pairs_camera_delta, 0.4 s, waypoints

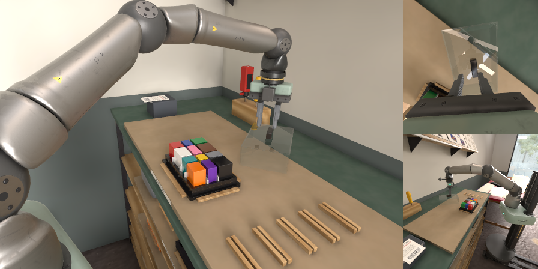R 193 -34 793, -2 92 39, 92 17 -36, 34. Base. Camera 401, 1 -92 -39

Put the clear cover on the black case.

position x=+15 y=-3 z=+8 rotation rx=+0.3 ry=-2.7 rz=-1.6 | base forward=+0 left=+0 turn_left=+0.0
